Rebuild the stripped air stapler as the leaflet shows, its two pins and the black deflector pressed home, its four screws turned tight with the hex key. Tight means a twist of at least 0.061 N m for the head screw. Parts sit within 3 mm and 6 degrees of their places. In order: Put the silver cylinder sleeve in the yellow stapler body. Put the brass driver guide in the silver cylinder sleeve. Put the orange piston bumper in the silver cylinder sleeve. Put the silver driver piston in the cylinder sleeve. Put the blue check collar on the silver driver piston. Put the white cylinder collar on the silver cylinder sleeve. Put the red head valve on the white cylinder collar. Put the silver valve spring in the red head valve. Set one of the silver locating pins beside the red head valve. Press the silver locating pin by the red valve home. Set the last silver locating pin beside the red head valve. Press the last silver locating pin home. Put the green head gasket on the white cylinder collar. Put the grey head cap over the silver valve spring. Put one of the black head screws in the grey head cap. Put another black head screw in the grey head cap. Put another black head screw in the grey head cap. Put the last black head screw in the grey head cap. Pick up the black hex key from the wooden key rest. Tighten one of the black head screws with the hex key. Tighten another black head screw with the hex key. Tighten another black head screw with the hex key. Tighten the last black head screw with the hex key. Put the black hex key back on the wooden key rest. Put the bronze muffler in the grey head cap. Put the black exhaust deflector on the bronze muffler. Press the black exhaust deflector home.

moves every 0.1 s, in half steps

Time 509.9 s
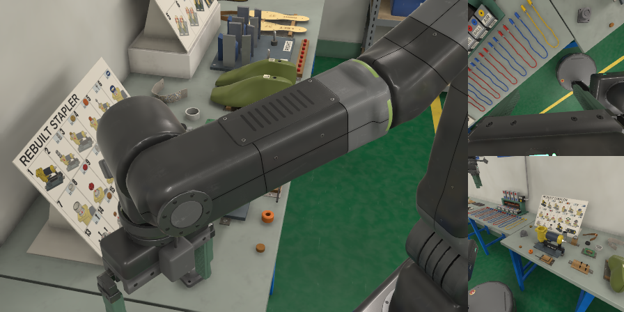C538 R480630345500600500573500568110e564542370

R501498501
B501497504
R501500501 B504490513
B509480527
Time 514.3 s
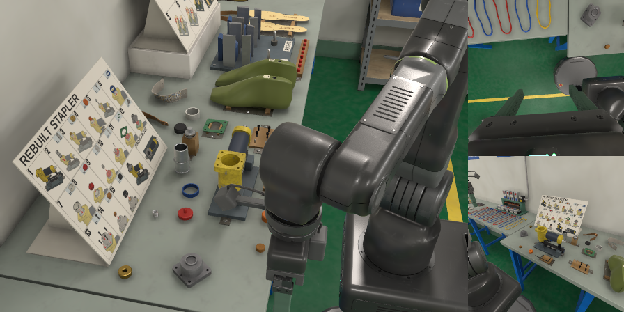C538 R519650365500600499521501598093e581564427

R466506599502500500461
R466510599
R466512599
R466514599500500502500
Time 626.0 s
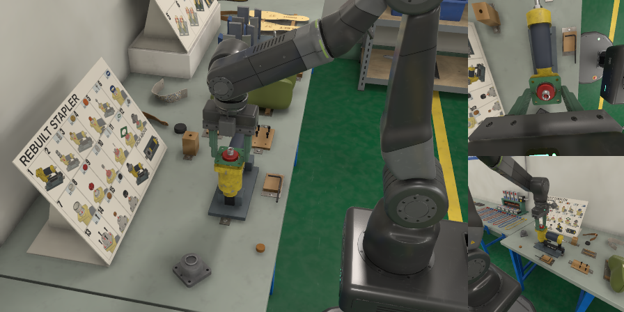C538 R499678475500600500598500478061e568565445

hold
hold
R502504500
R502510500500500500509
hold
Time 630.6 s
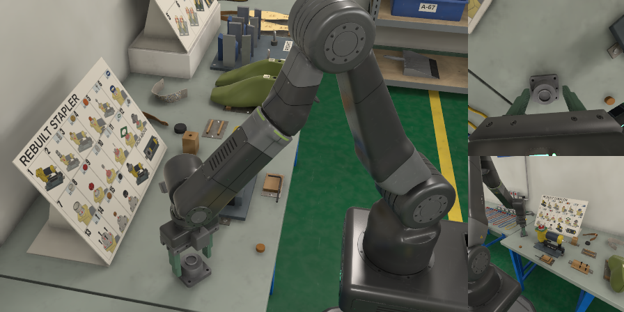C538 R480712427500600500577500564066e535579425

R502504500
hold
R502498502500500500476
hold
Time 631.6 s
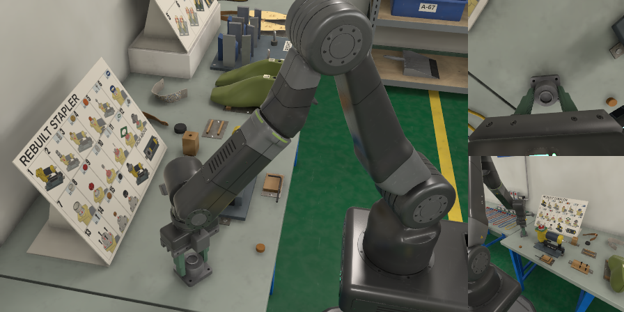C538 R480712427500600500577500564046e535579425

hold
hold
R504474501500504500500
R505448505500512500500
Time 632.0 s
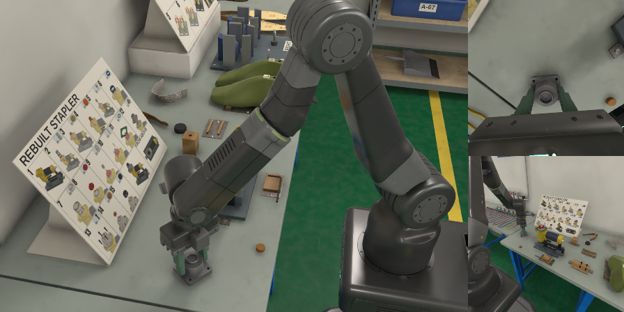C538 R480711427500600500578500563046e536578426

R510424518500526500500
R516412535500540500500
R521410549500550500500
R525414558500558500500
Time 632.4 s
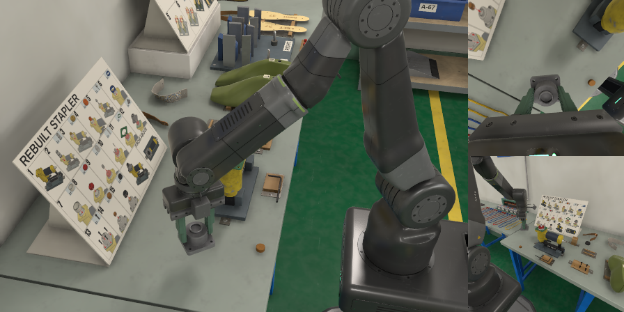C538 R482695432500600500590500543046e550571432

R529418565500562500500
R529422569502560500500
R530428573502554500500
R531432577500546500500
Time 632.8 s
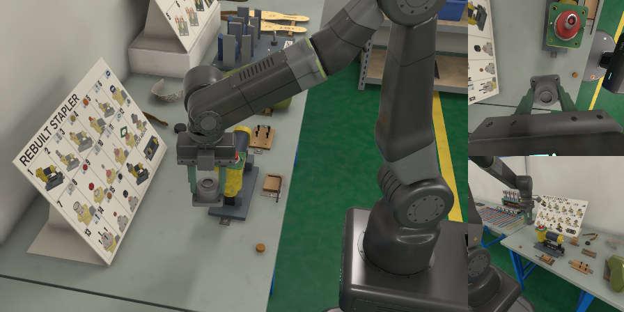C538 R489675449500600500600500494046e565566439

R534438579500530500500
R534444581502514500500
R534454583502506500500
R531466577
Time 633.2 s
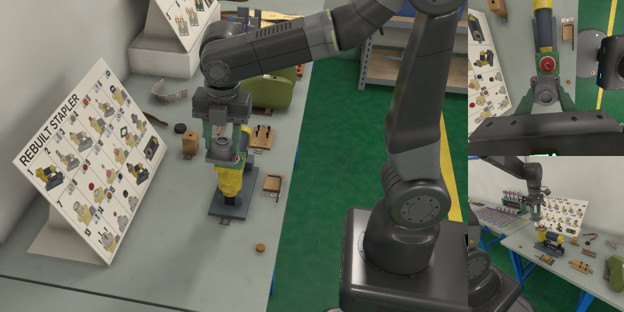C538 R496663467500600500598500478046e576564442

R525492556
R515512533
R505512515
R501504504
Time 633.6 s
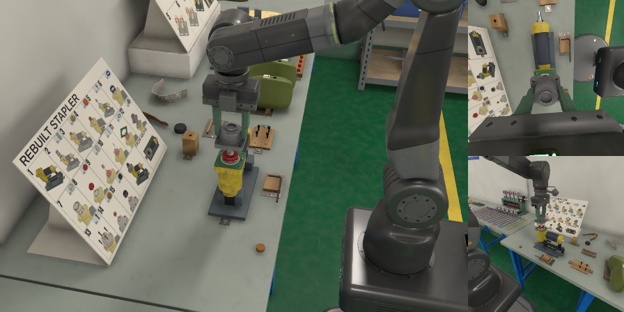C538 R500663475500600500598500479046e576563444

hold
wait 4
R500500498
hold
hold
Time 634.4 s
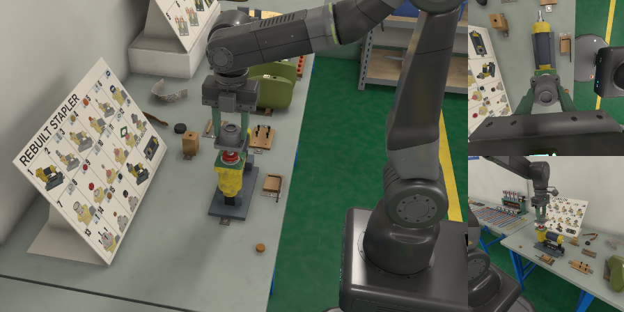C538 R500664475500600500598500479046e576563444

hold
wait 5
R502514500
R502532500
R500538500
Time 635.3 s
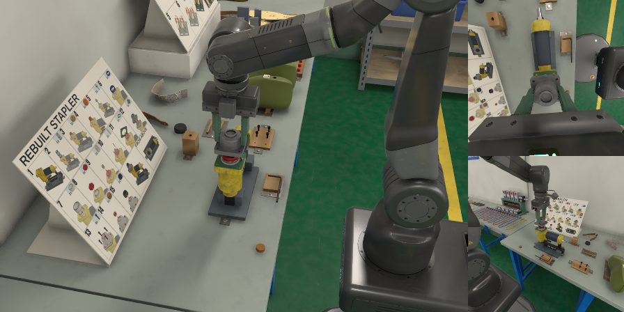C538 R500667475500600500598500479046e575564444

R500536500
R502528500
R502518500
R502508500
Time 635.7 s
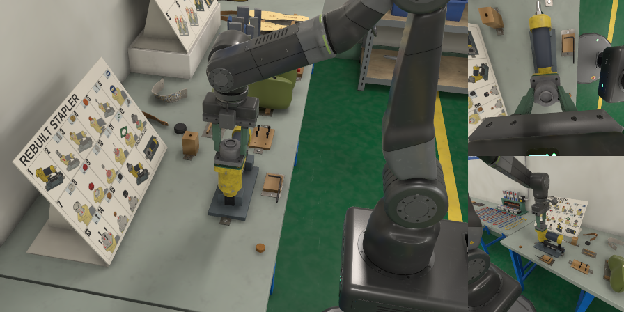C538 R500674475500600500598500479046e571564445

hold
hold
hold
R500504500
R500508500500500500510
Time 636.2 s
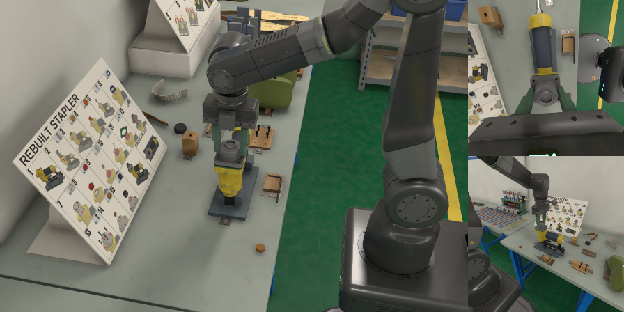C538 R500675475500600500598500479046e570564445

R502506500
hold
hold
hold
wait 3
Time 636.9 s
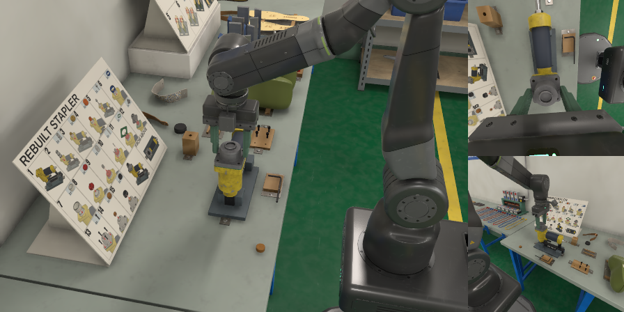C538 R500675475500600500598500479056e570565445

R502478500
R502458500
R504450509
R509456525500500500461
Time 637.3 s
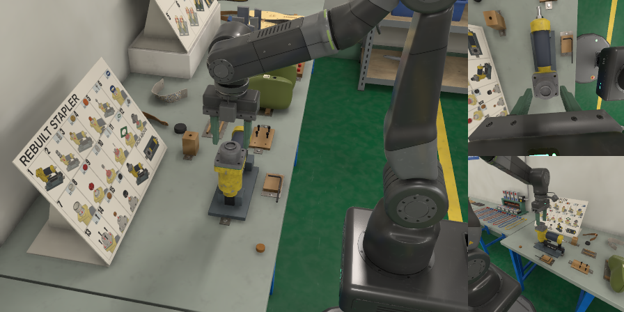C538 R500668476500600500598500479056e574564444

R522468553
R534486579
R537500594
R538512598500496500500
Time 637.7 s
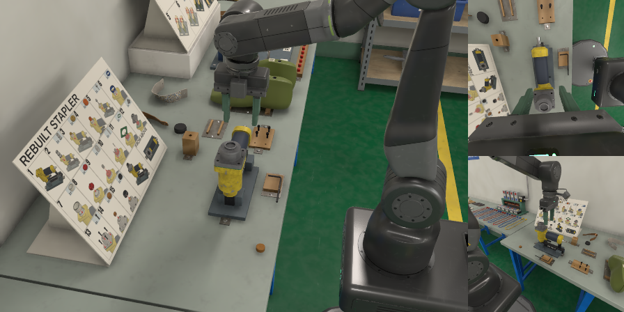C538 R506664492499600500598500479042e576564447

R540522598502482500500
R539528596502468500500
R537534592502456500500
R537542592502448500500
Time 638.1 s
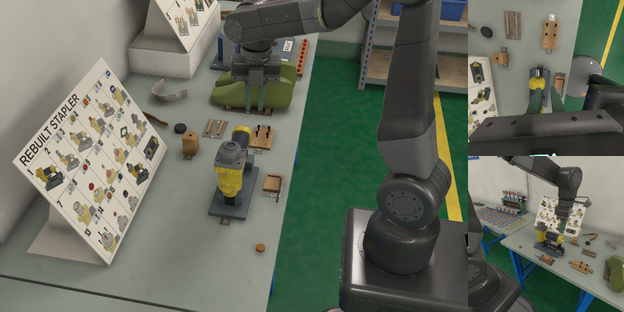C538 R514670513499600499600501501017e570565455

R536550588502442500500
R534556583502440500500
R531566577502438500500
R527574570502440500500
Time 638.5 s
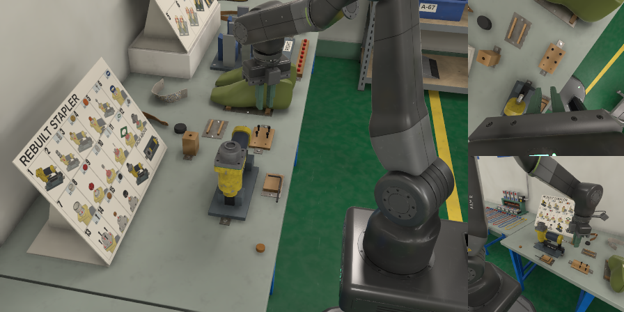C538 R521680530499600499592501539017e563570469

R522582555502448500500
R517586539502456500500
R511572522502468500500
R506552509502480500500
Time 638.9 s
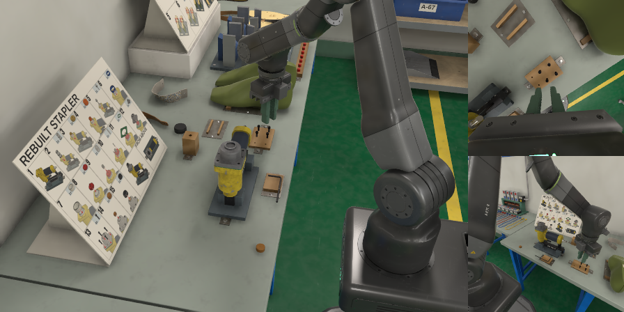C538 R526700541500600499570501571017e555577482

R502526500
R502508498
hold
hold
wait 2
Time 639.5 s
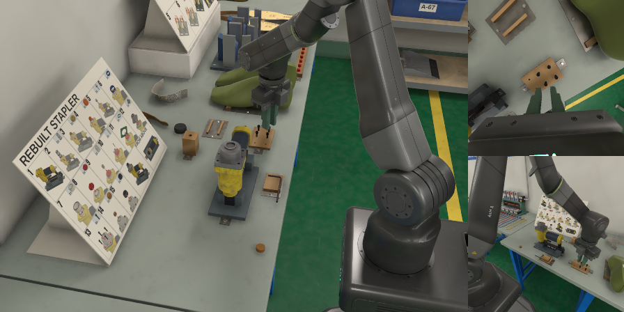C538 R526704542500600500567500574017e554579484

R499496496
R499496496500498500500
hold
hold
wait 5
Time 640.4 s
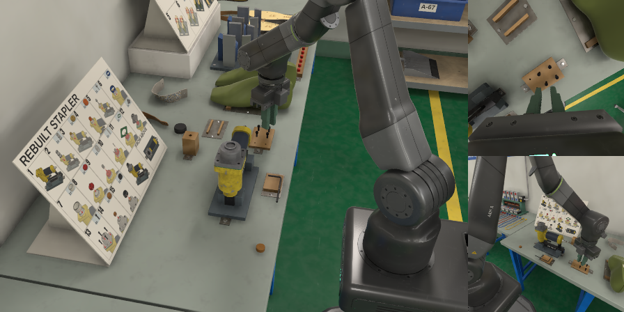C538 R526704542500600500567500574017e554578484

R504516499
R504532499
R502536500500502500500
R500528498
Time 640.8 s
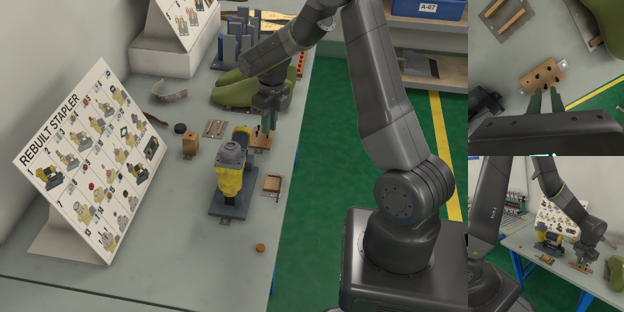C538 R526709542500600500567500574017e552581487

R502516498
R502504498
hold
R502498498500500500483
hold
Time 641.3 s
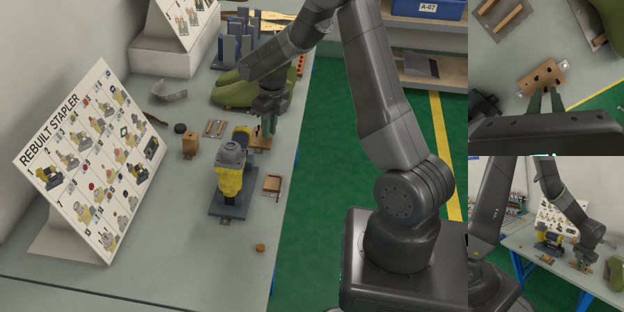C538 R526712542500600500567500574017e551582488

hold
hold
hold
hold
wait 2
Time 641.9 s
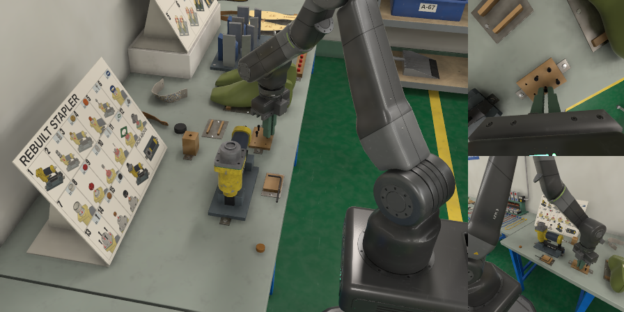C538 R526712542500600500567500574007e551582488

R502478498
R500456498500498502500
R499440494502492502500
R500430490500486500500
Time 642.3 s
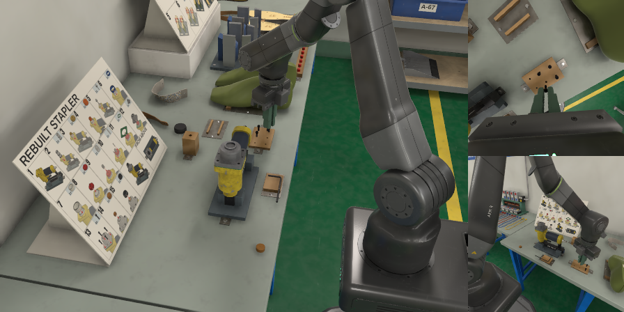C538 R526702541500600500564500577007e554578484

R495420477500474498500
R490414461500464500500
R484416444500456500500
R481426432500452500500
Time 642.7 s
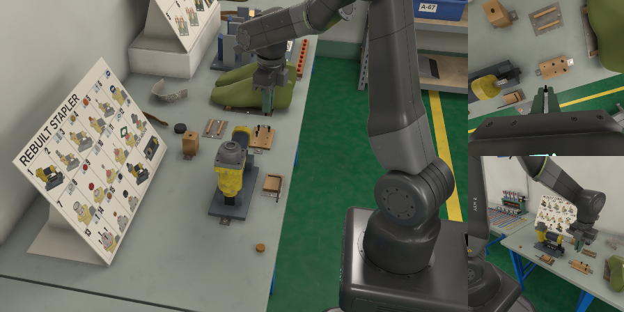C538 R524686534500600500544500590007e562571471

R478436425500448500500
R476444417500446500500
R475452413498444500500
R475458411498444500500
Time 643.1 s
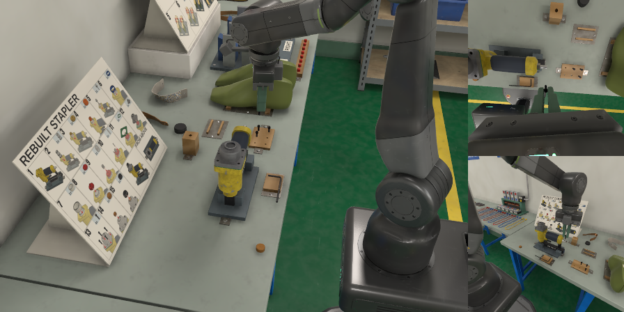C538 R517672514500600500498500600007e570566456

R474466407500446500500
R471470406500448500500
R471476406498452500500
R472484408498458500500
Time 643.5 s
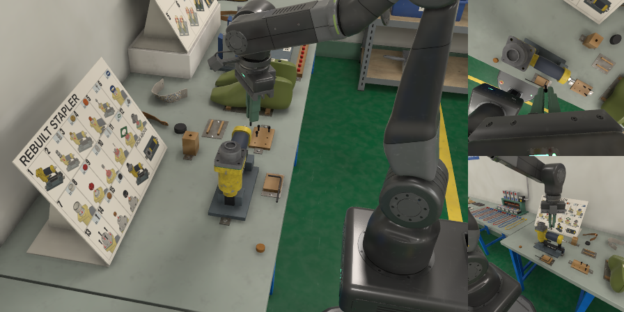C538 R511666493500600500461500592007e578563447

R473494416498466500500
R478504429498476500500
R486516456500486500500
R494522481500494500500
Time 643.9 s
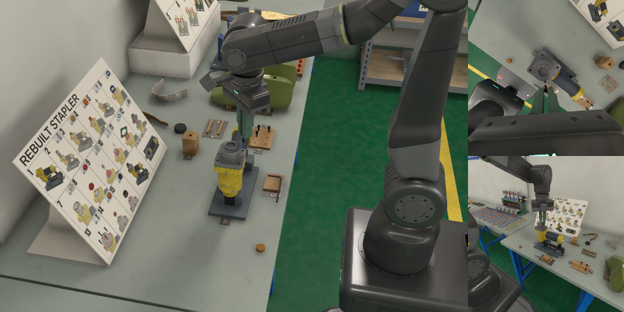C538 R507667481500600501446499584007e579563444

R499516494
hold
hold
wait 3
R500500502
